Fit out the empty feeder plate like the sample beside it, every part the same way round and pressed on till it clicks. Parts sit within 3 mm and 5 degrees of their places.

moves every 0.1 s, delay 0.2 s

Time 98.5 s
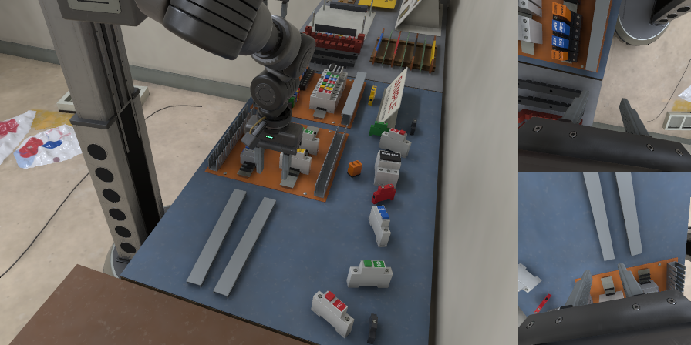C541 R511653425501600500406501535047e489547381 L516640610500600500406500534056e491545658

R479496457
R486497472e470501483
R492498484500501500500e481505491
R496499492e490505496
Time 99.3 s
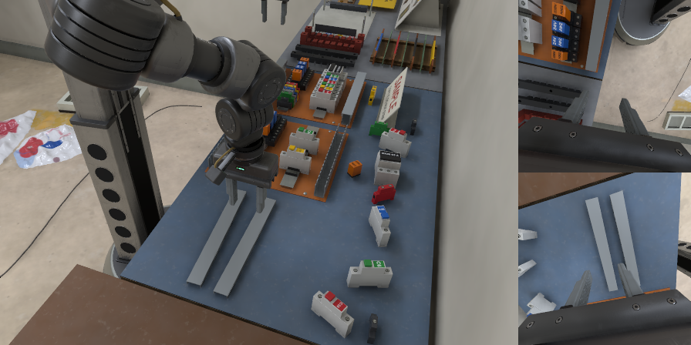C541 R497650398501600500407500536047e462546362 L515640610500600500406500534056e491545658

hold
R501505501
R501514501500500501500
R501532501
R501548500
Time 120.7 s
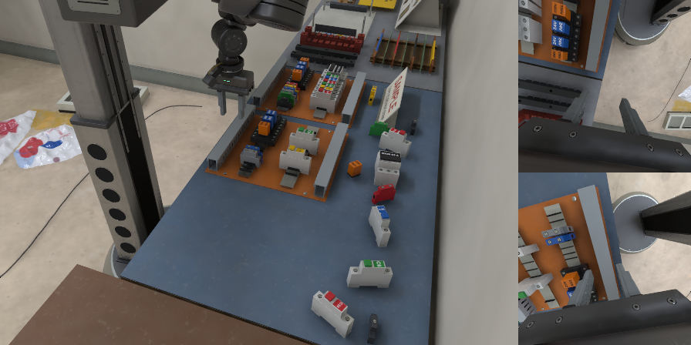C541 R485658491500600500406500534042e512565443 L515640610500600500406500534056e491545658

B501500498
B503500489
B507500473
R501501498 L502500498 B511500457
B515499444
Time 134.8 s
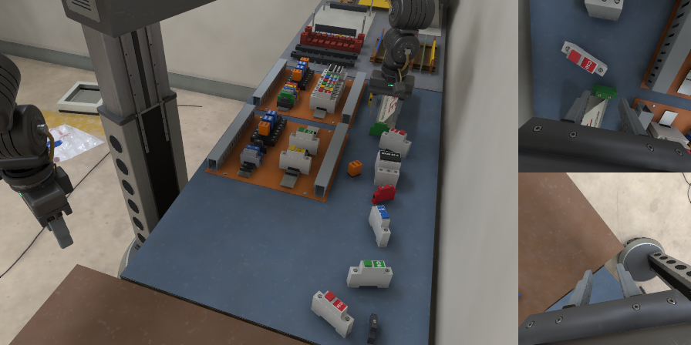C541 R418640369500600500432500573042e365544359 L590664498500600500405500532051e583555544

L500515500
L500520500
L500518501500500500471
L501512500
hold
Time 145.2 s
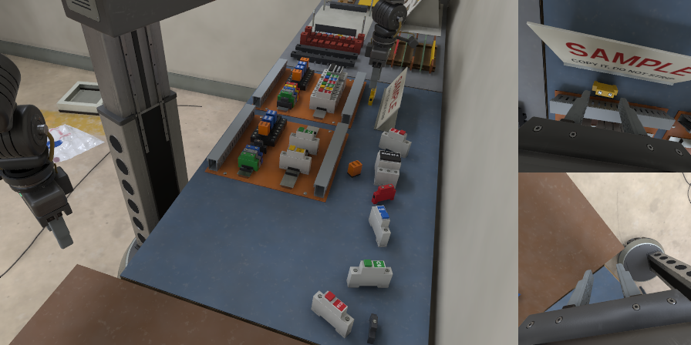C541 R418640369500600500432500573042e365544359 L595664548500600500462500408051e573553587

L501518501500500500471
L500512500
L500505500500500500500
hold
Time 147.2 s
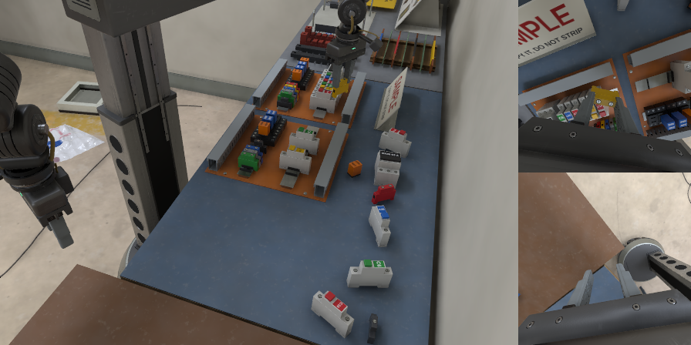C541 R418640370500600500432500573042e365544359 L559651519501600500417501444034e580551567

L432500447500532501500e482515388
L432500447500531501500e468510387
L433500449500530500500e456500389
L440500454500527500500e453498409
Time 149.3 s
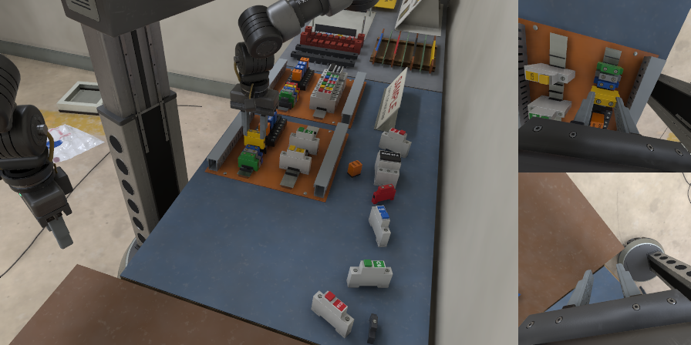C541 R418640369500600500432500573042e365544359 L500662472500600500406500534034e555567481

L500512500
L500509500
L500508500
L500509500
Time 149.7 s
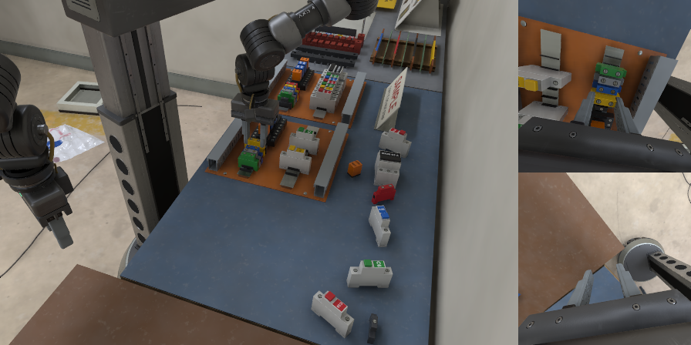C541 R418640369500600500432500573042e365544359 L500668472500600500406500534034e554572483

L500510501
L500511500
L500512500
L500515500
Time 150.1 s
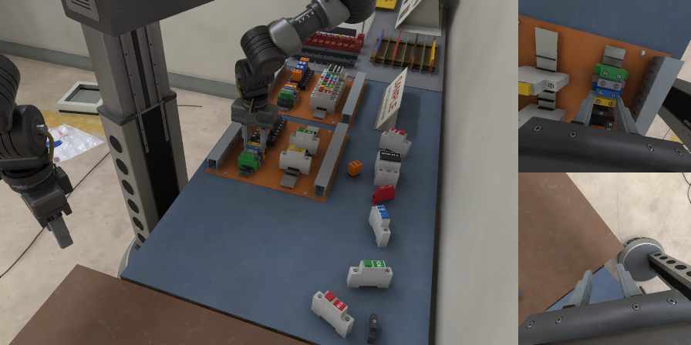C541 R418640369500600500432500573042e365544359 L500671472500600500406500535034e554575484

hold
L501513500
L501506500
L501500500e500497498
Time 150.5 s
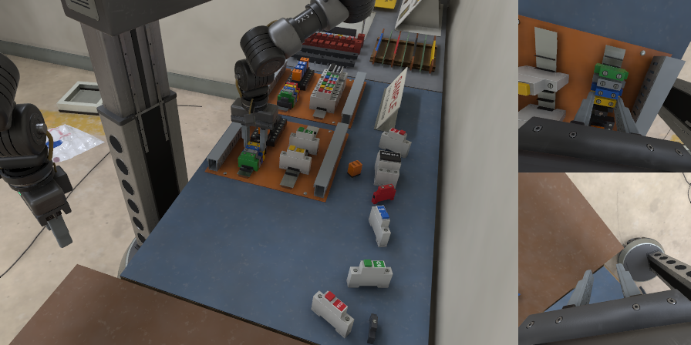C541 R417640370500600500432500573042e365544359 L500671472501600500406501535034e554575485

L500498500
hold
hold
L500500501
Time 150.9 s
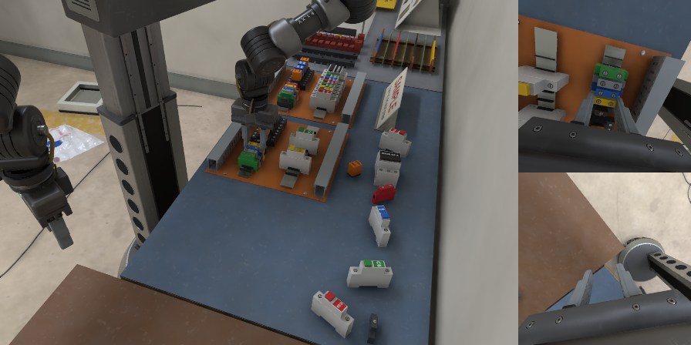C541 R418640369500600500432500573042e365544359 L500671472500600500406500535034e554575484

hold
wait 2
L500500501500500500512
hold
hold
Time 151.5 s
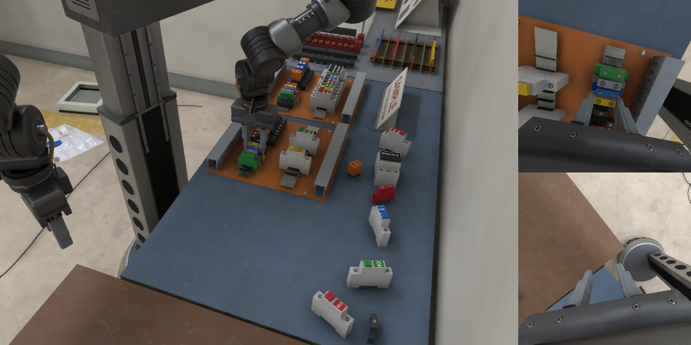C541 R418640369500600500432500573042e365544359 L500671472500600500406500535034e554575484

L500500500
L500499500
L500491499
L501480499500500500514
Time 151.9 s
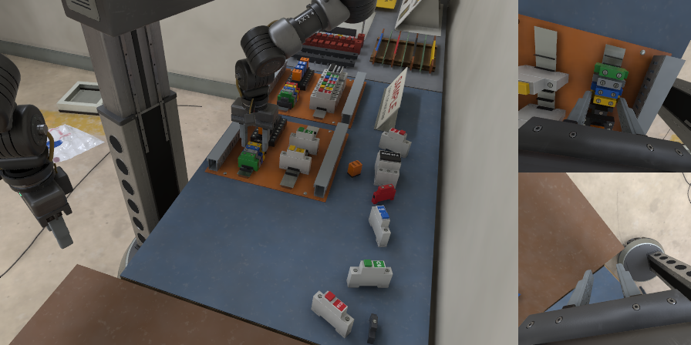C541 R418640369500600500432500573042e365544359 L500671472500600500406500534046e554575484

L506471498500502500500
L512469498500506500500
L524478495500512500500
L537490492500518500500
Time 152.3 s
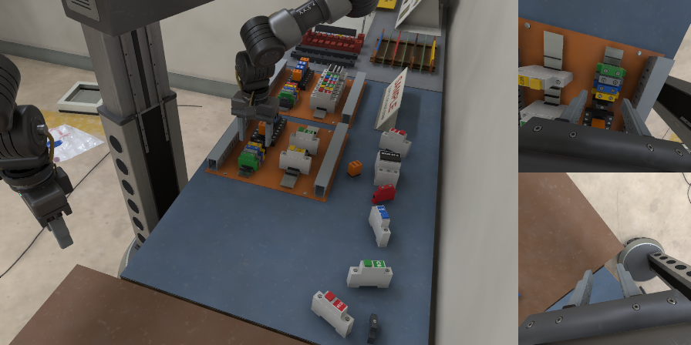C541 R418640369500600500432500573042e365544359 L501664472500600500406500535060e555569483

L553498488501525500500e529480529
L565500485500531500500e529478533
L575500483500537500500e528477535
L581500483500541500500e524477533
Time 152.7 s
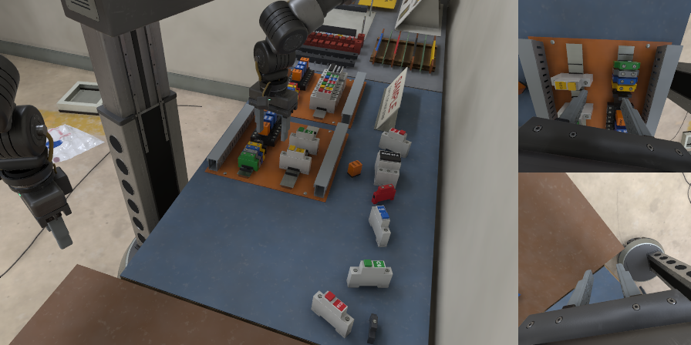C541 R418640369500600500432500573042e365544359 L514659469500600500417500556060e564561490

L583499482500542500500e516478523
L584499480499542500500e511487518
L579499481499540500500e506493510
L575500484500538500500e501496502
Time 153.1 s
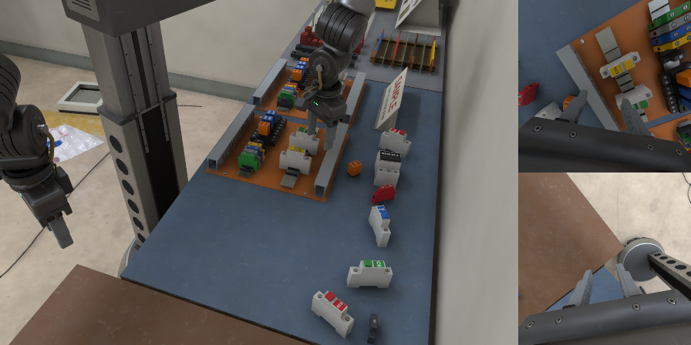C541 R418640369500600500432500573042e365544359 L545659463500600501456499590060e573552502

L563500486500533499500e498502497
L550499488499526499500e497504495
L533500492500518499500e496505494
L520500496500511499500e497502493
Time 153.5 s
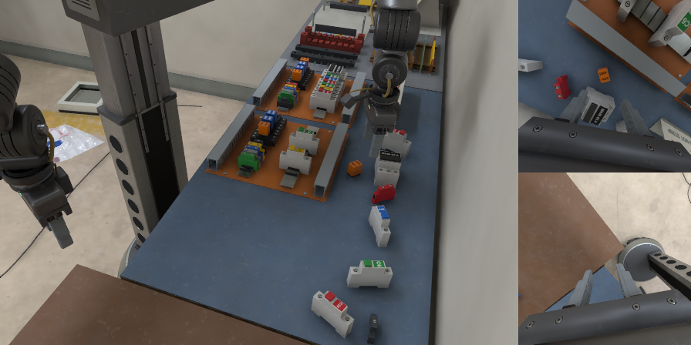C541 R418640369500600500432500573042e365544359 L575658456499600500505500600060e574550504

L509501498500506500500
L505499499
hold
hold
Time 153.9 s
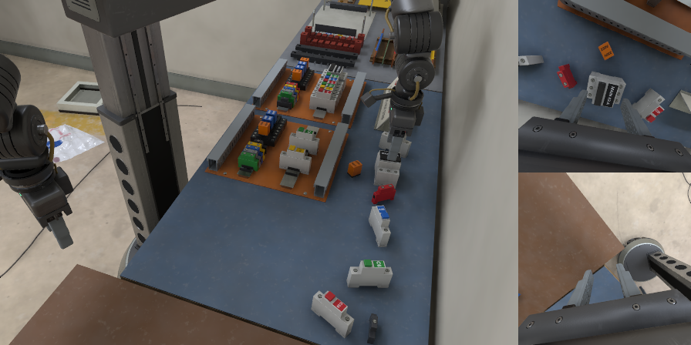C541 R418640369500600500432500573042e365544359 L585658454500600500523500597060e573551502

hold
L500504500
L500510501
L500519501
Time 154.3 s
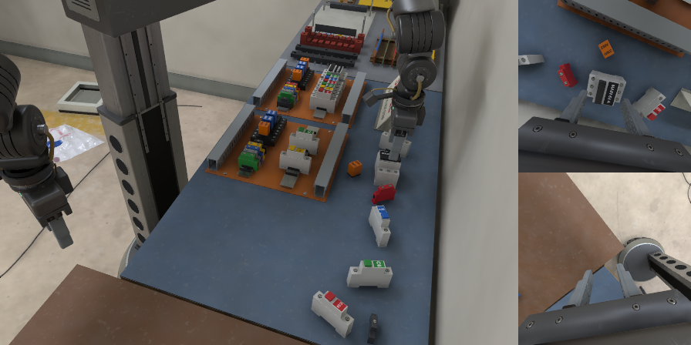C541 R418640369500600500432500573042e365544359 L585658454500600500523500597060e573551502

L500525502e496525499
L500522501
L500516501500500499471
L501507500
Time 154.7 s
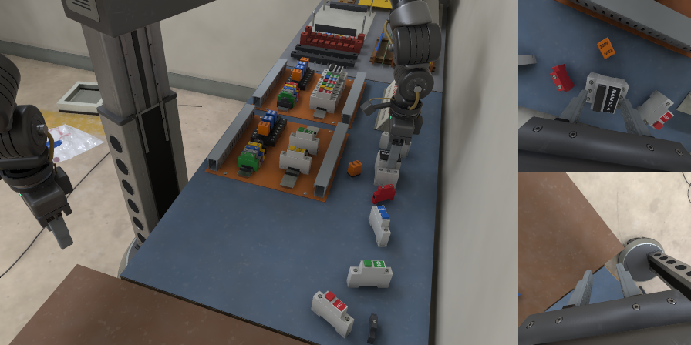C541 R418640369500600500432500573042e365544359 L585664454500600500523500597060e571556501

hold
hold
hold
hold
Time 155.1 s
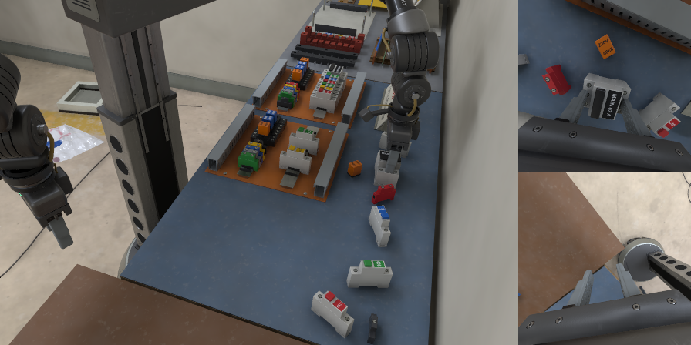C541 R418640369500600500432500573042e365544359 L585669454501600500523500597056e571560501

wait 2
L500497500
L499486501500501500500
L497470502500504500500
L490452508500511500500
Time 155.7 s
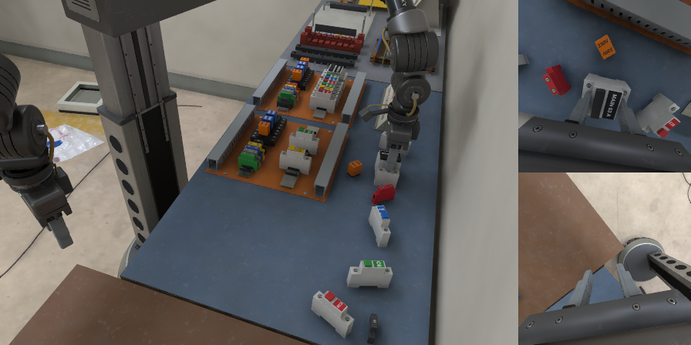C541 R418640369500600500432500573042e365544359 L585669454501600500523500597044e571560501

L481442515500519501500
L470449524500530501500
L462465532500539500500
L451483541501550500500e510481528
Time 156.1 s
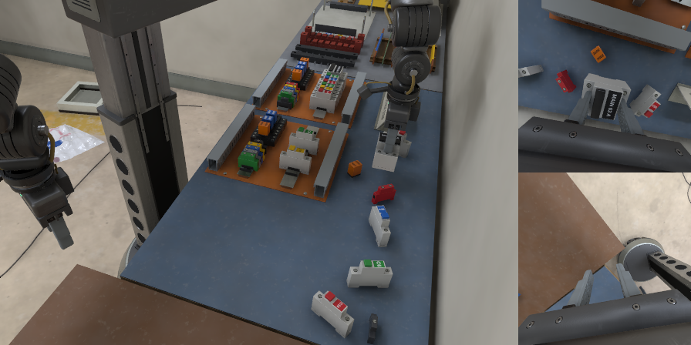C541 R418640369500600500432500573042e365544359 L582653457501600500536500593044e575547507

L445493546501557501500e508490525
L441499548501561501500e507504523
L444500546500558501500e505509517
L449501541500552501500
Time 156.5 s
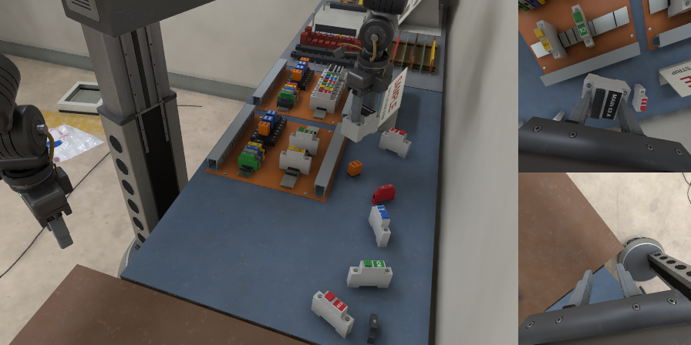C541 R418640369500600500432500573042e365544359 L564644471501600500584499553044e579538518

L458503533501543501500
L470514524501531500500
L480525516501521500500
L489536509500511501500e497541504
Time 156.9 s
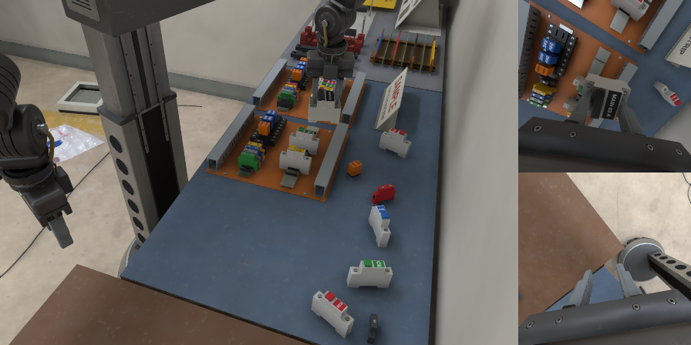C541 R418640370500600500432500573042e365544359 L544644487500600500599499485044e581541522

L496540504e497544509
L500531503500501500500e498532508
L501517501
L500506500
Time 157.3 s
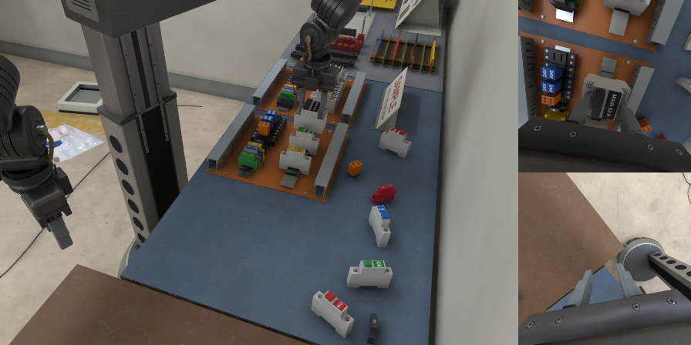C541 R418640369500600500432500573042e365544359 L538657491500600500594500466044e580555523

L498503499
hold
hold
hold
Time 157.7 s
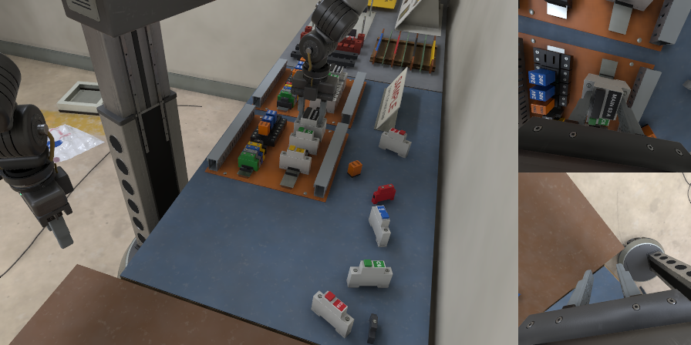C541 R418640369500600500432500573042e365544359 L539662492500600500594500465044e579559523

hold
hold
L500501500
L500503500
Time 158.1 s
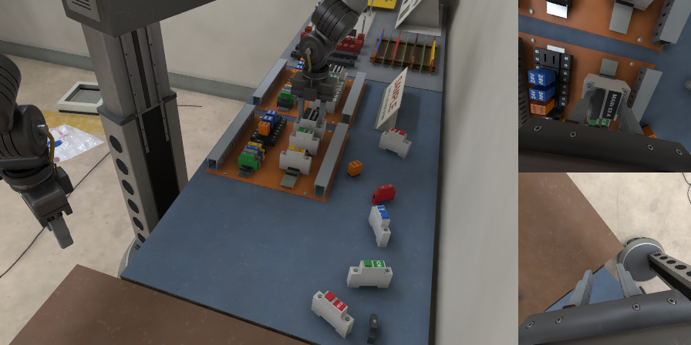C541 R418640369500600500432500573042e365544359 L539662492500600500594500466044e579560523

L500506500
L500507500
L500508500
L500508500
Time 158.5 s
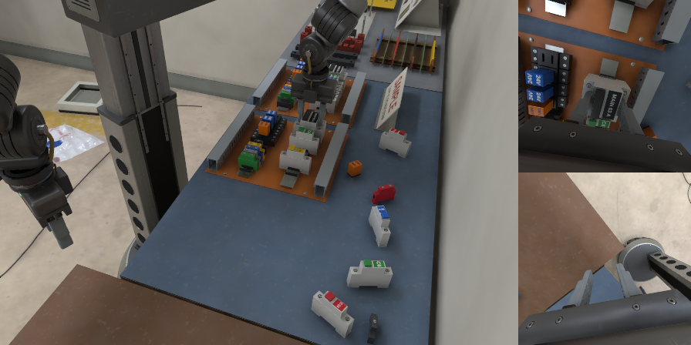C541 R418640369500600500432500573042e365544359 L538664492500600500594500466044e579561523

L500509500
L500510500
L500510500
L501512500
